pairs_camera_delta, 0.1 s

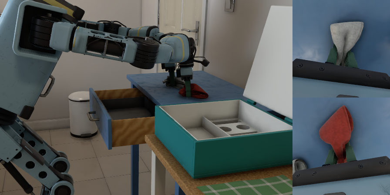R 186 -18 1510, 11 96 25, -15 27 -95, 21. L 130 -68 1677, 13 96 25, -16 27 -95, 20. Base. Camera 559, 1 -96 -28

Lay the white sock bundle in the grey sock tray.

R: position x=+0 y=-26 z=-8 grip=-1 | L: position x=+0 y=-26 z=-8 rotation rx=-0.1 ry=+0.0 rz=+0.1 grip=-1 | base forward=+0 left=+0 turn_left=+0.0
